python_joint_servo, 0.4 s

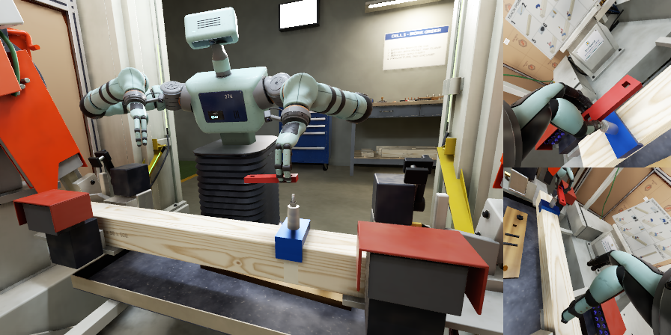R joints 82 67 -44 129 92 -90 70, 527 -111 798, -1 0 -100, 82 58 -1, 81, tips 13 -10 103, 18 89 104, 3 90 105. L joints 54 72 -22 105 79 -83 61, 632 327 731, 0 0 -100, -100 4 0, 22, tips 13 -23 104, 19 -57 105, 3 -58 105. Torso joints 63. Base. Camera 1165 414 870, -93 -29 -21, -28 96 -4
right.servo_j([1.424, 1.165, -0.774, 2.248, 1.603, -1.575, 1.227])
right.gripper.move(0.081)
right.move_thumb(0.013, -0.010, 0.103)
right.move_index(0.018, 0.089, 0.104)
right.move_middle(0.003, 0.090, 0.105)
left.servo_j([0.940, 1.253, -0.392, 1.838, 1.377, -1.447, 1.059])
left.gripper.move(0.022)
left.move_thumb(0.013, -0.023, 0.104)
left.move_index(0.019, -0.057, 0.105)
left.move_middle(0.003, -0.058, 0.105)
torso.move(0.063)
base.move(0.000, 0.000, 0.000)

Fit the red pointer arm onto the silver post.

right.servo_j([1.425, 1.165, -0.774, 2.249, 1.604, -1.576, 1.229])
left.servo_j([0.937, 1.255, -0.380, 1.807, 1.394, -1.416, 0.987])
left.gripper.move(0.007)
left.move_thumb(0.016, -0.048, 0.095)
left.move_index(0.017, -0.039, 0.099)
left.move_middle(0.003, -0.050, 0.102)
